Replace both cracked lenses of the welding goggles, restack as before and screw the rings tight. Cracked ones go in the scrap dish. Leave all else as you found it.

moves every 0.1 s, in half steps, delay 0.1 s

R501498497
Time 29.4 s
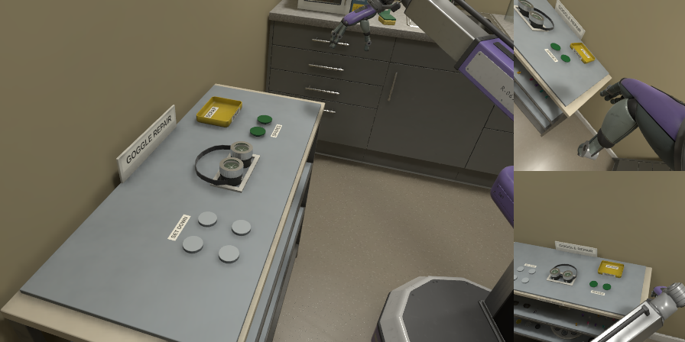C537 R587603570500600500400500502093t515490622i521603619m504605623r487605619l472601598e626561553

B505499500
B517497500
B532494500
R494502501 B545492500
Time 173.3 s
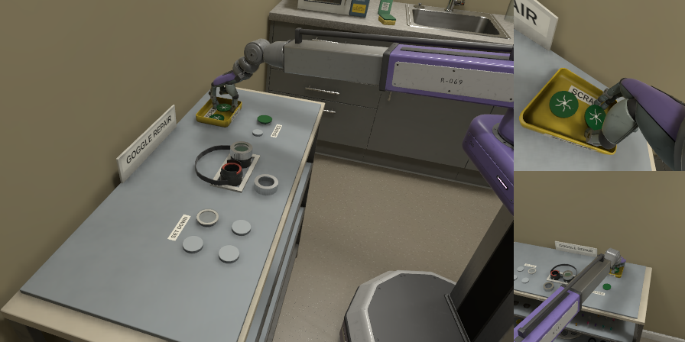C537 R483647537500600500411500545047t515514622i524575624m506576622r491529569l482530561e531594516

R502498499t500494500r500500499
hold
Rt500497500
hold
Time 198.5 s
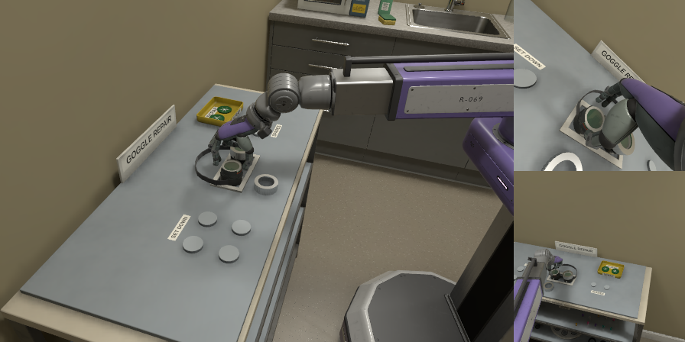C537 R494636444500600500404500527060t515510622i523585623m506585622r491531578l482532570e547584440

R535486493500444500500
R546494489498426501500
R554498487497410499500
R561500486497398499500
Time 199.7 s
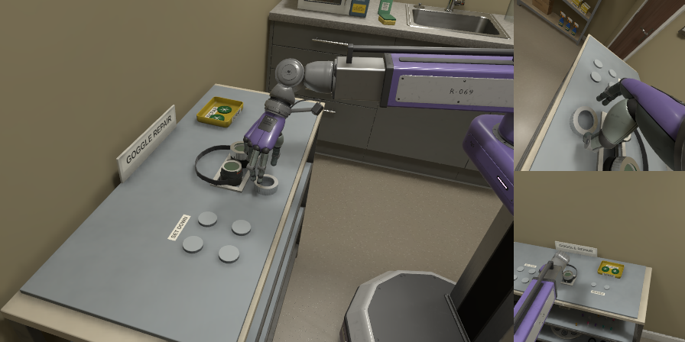C537 R516637438500600500449500414066t515507622i523588623m506588622r491531578l482532570e552585459

hold
R503500501500498500500
hold
hold
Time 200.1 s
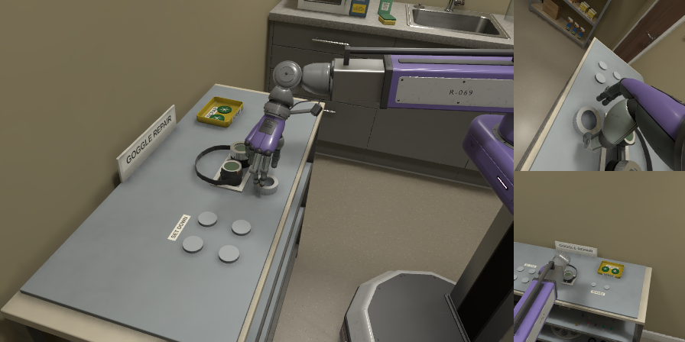C537 R517639438500600500453500412066t515507622i523588623m506588622r491531578l482532570e551586460

hold
R501508502
R501518502
R501530502
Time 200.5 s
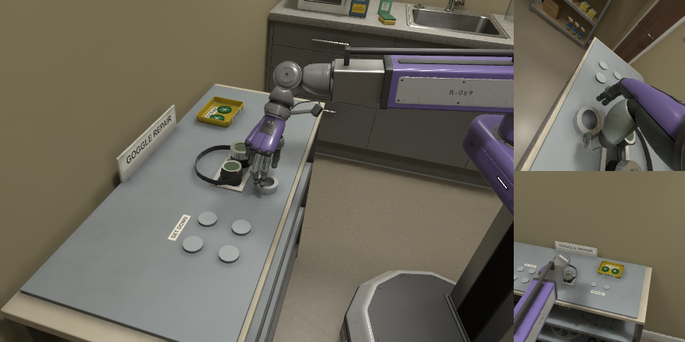C537 R517640438500600500453500412066t515507622i523588623m506588622r491531578l482532570e551586460

R501536502
R502532499
R502522499
R502510499
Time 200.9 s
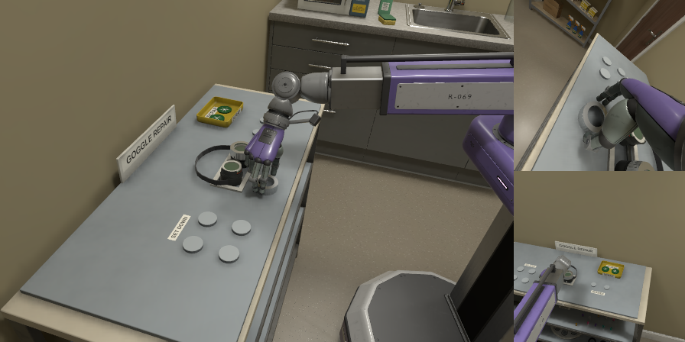C537 R517646438500600500453500412066t515507622i523588623m506588622r491531578l482532570e551591460

hold
hold
R501498502t500501500i500496500m500498500
Rt500505500i500493500m500495500
Rt500508500i500493500
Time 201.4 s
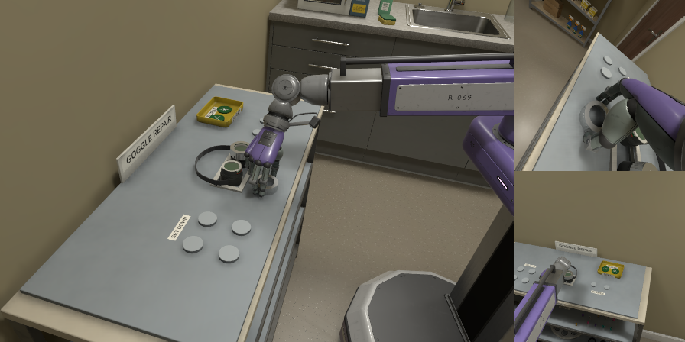C537 R517647438500600500453500412065t515507622i523588623m506588622r491531578l482532570e551593460

Ri500493500m500495500
Rt501500500i500498500m500495500
Rt500496500m500495500
Rt501503500i500497500m500499500
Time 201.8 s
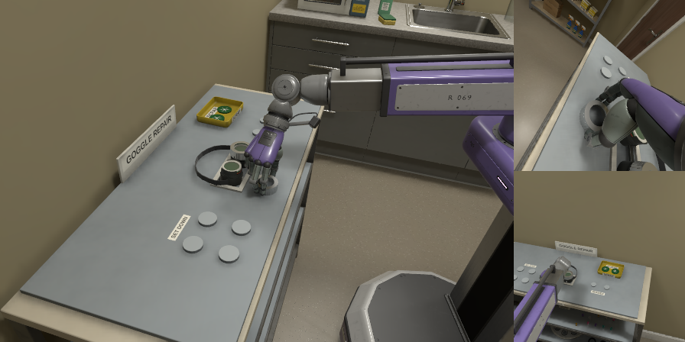C537 R517647438500600500453500412056t515511622i523582623m506582623r491531578l482532570e551593460

Rt501517498i500491500m500495499r500499496l501500498
Rt502529494i499486499m500490498l502499496
Rt502531493i499484499m500487497r500499496
Rt502530493i498481498m500484497r500499496l502499496
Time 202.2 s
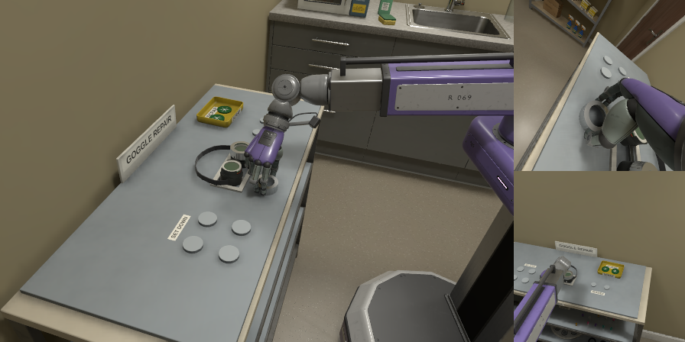C537 R517647438500600500453500412053t515513622i524580623m506581623r491531576l482532568e551593460

Rt502530492r500499496l501499496
Rr500499496l501499496
Rt502531492r500499496l501499496
Rr500499496l501500497
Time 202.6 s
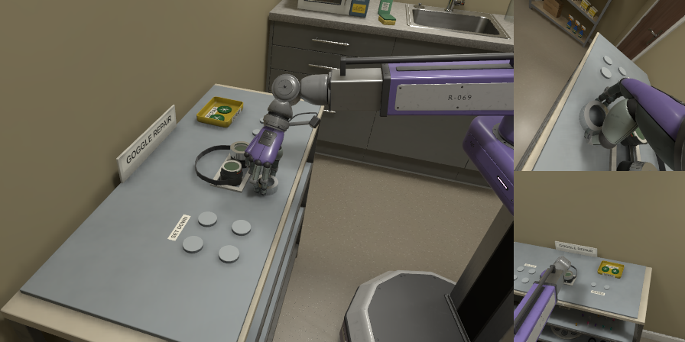C537 R517647438500600500453500412052t515513622i524580623m506580623r492530572l483530563e551593460

hold
R503494501t502530492r500499496l500501498
R503486501t502529493i498483498m500486497r500499496
R499470503500498500500
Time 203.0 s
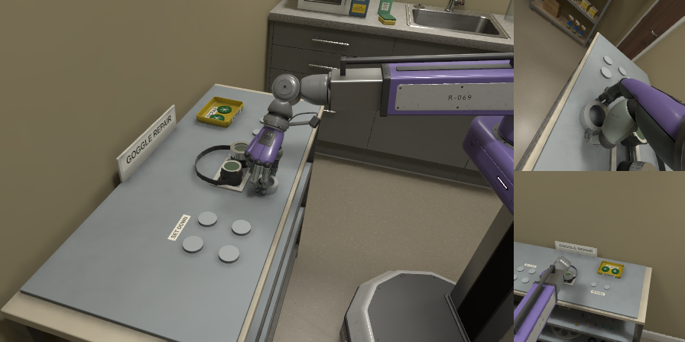C537 R517647438500600500453500412052t515513622i524580623m506580623r492529569l484530559e551592460

R495452503500492500500t502527493r500500496l500501499
R485438506500480500500i498484498m500487497
R473436509500462500500t502526493
R458446515500442500500t502526494r500501497
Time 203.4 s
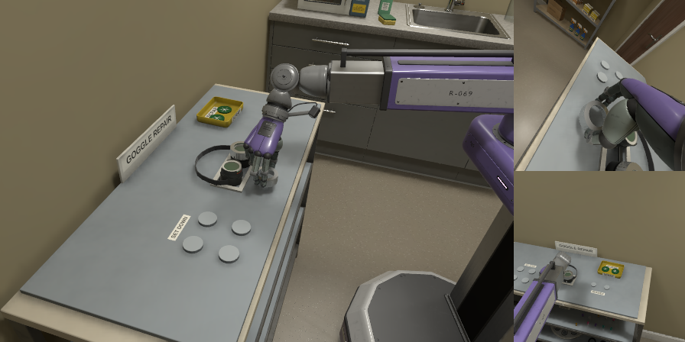C537 R516639439500600500457500410052t515513622i524580623m506580623r492528565l483531557e549586460

R447466519499426498500
R439486521499416498500
R436496520499412498500t502525494i498485498m500488497
R442498519500418500500
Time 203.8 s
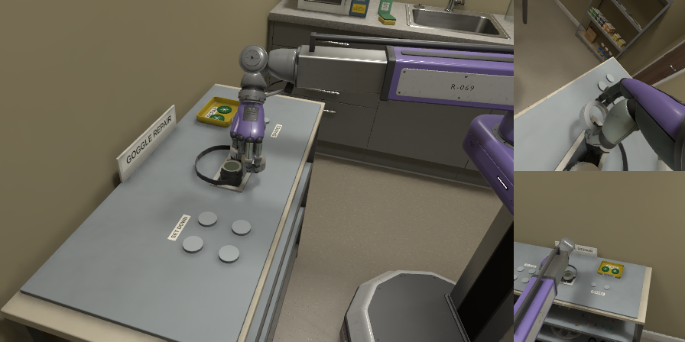C537 R507632442500600500499500400052t515513622i524580623m506580623r492529564l483531556e528581464

R454498515500436500500
R469498510500454500500t502524495
R479498507500468500500
R488498506500480500500
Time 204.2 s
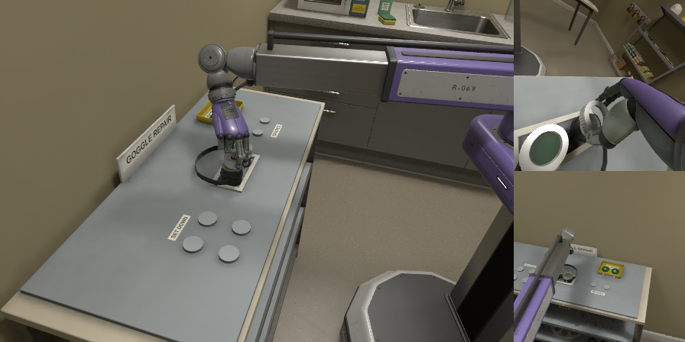C537 R497632444500600500543500410052t515513622i524580623m506580623r492529564l483531556e506581464

R493498504500488500500
Rt502525494
Rt502526494
hold
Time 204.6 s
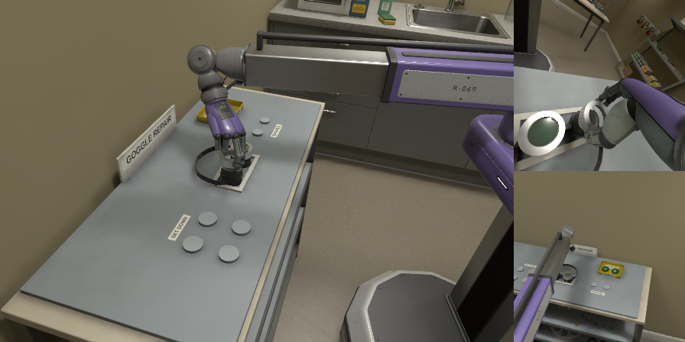C537 R495632445500600500552500415052t515513622i524579623m506580623r492529564l483531556e502581463

Rt502527493i498484498m500487497
hold
R501498502500498500500
R501502502500496500500
R503510501500492500500
R503518501500490500500
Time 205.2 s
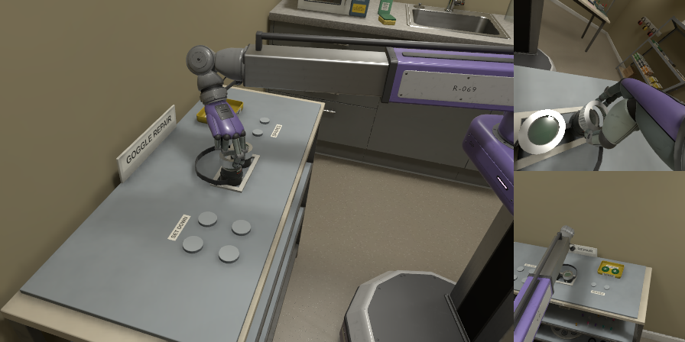C537 R495633445501600500554500416052t515513622i523580623m506580623r492529564l483531556e501581463

R502524499500490500500
R502522499500490500500
R503518501500490500500
R503514501
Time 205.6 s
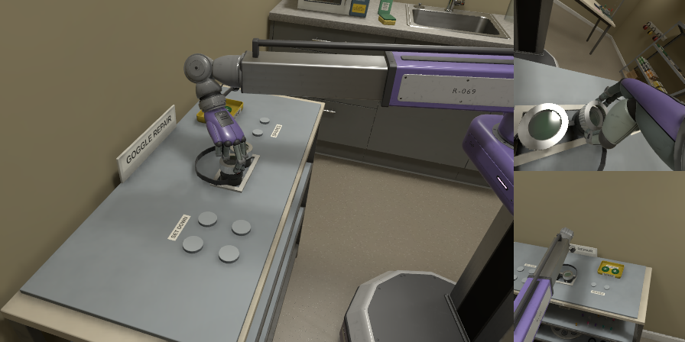C537 R495637445501600500559500419052t515513622i523580623m506580623r492529564l483531556e500585462

R502510499
hold
Rt501526494i499484499m501488498
hold
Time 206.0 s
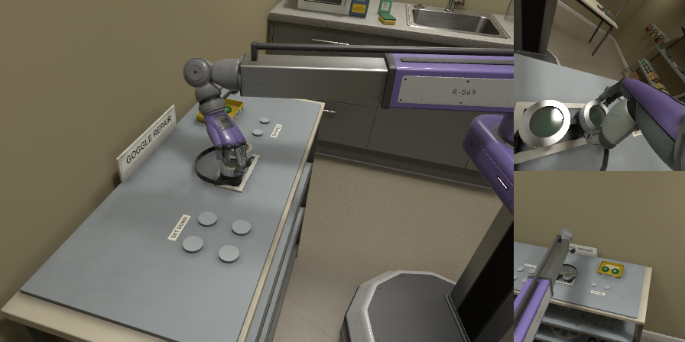C537 R495639445501600500561500421052t515513622i523580623m506580623r492529564l483531556e499587461

hold
R501500502500512500500
R501500502500530500500t501529493i498483498m500486497
R501502502500562500500t502531491i497482497m500485496
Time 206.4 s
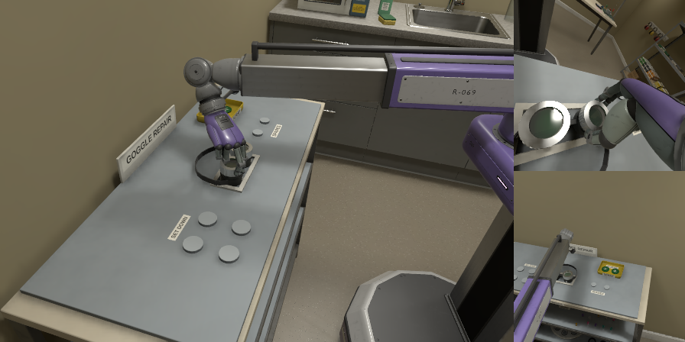C537 R495639445501600500557500418052t514513622i525580623m507580623r492529564l483531556e500586461

R501502502500590500500
R501500502499610503500
R501500502499620503500t503529493i498482498
R501500502498622501500
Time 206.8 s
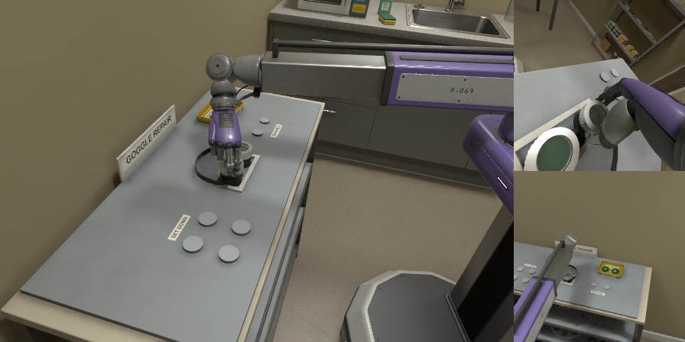C537 R495639445500600501504501400052t514513622i524580623m507580623r492529564l483531556e511586467

R501500502498624501500t503527493i498483498m499486497
R501502502500624500500t503525493i497484498m499487497
R503502501501624502500t503524494
R504502503501624502500
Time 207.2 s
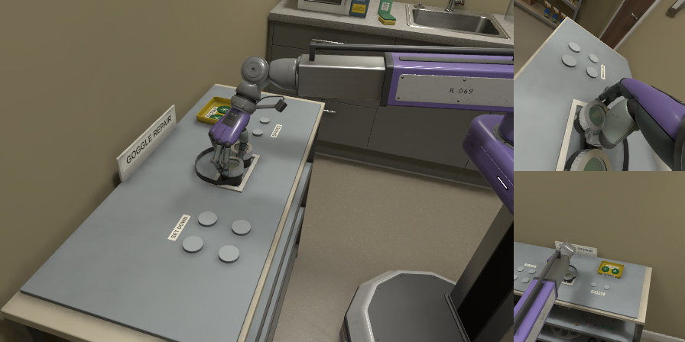C537 R495639445502600500432501427052t515513622i524580623m506580623r492529564l483531556e532586464

R504500503501624502500t502525494
R503500501501622502500t502526493i498482498m500486497
R503500501502624504500t502528493i498481498m500485497
R503502501502624504500
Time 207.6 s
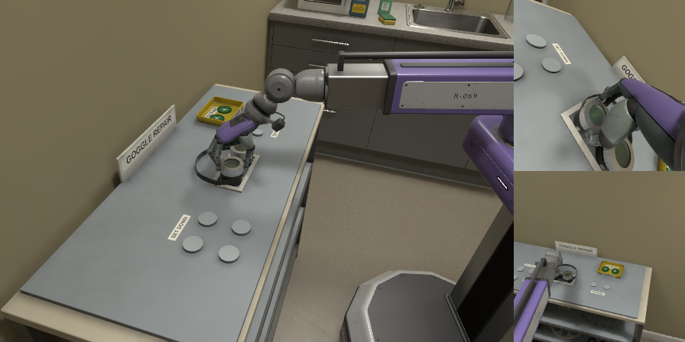C537 R495639445501600499400501497052t515514622i524581623m506581623r492529564l483531556e546586450

R503502501501624502500t502529492m500484496
R501500502501624502500i498480497
R501500502502624499500
R501500502502624499500
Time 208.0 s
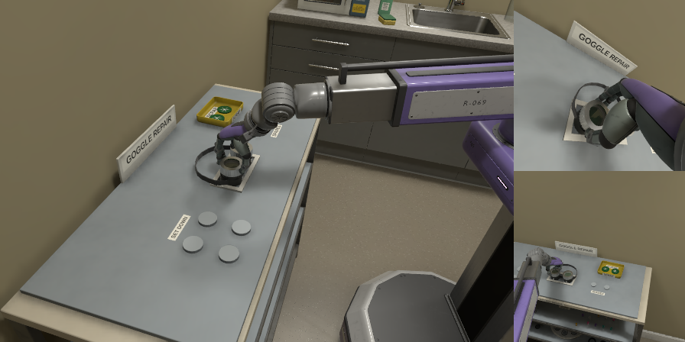C537 R495639445500600499428501569051t515514622i524580623m506581623r492529564l483531556e544586433

R501500502502624499500
R503500501502624499500
R503500501502622499500t502527493i498482498m501486497
R503500501502618499500
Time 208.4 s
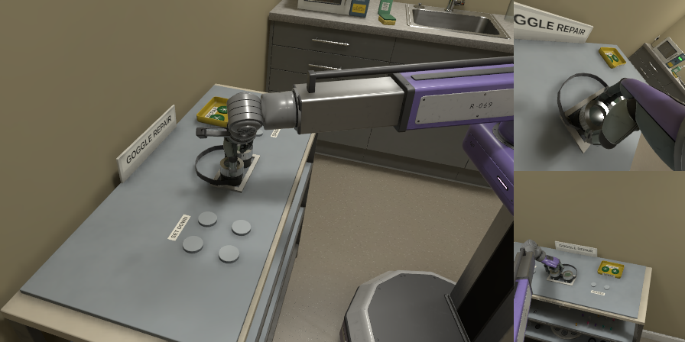C537 R495639445499600499499501600051t515514622i524580623m506581622r492529564l483531556e527586421

R503500501501612497500t502526493i498483498
R500500500501592497500t502525494m500487498
R500500500501570497500t502519496i498487499m500490498r500500499
R501500502500540500500t500506499i499496500m500496499l501500500
